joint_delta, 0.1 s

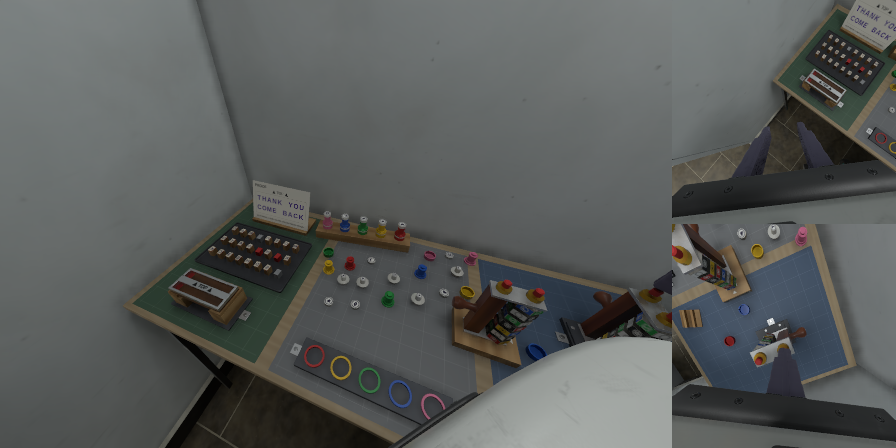R joints 81 126 -78 88 -85 96 -51, 109 -699 1016, 0 0 -100, 23 -97 0, 0. L joints 126 73 -97 121 -83 93 48, 429 320 1135, 38 0 -93, 0 -100 0, 49. Torso joints 390. Base. Head -25 40. Camera 147 -36 1369, 69 -33 -64, -42 -91 0

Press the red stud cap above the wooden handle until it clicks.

R501500496501500497500500 B500500500
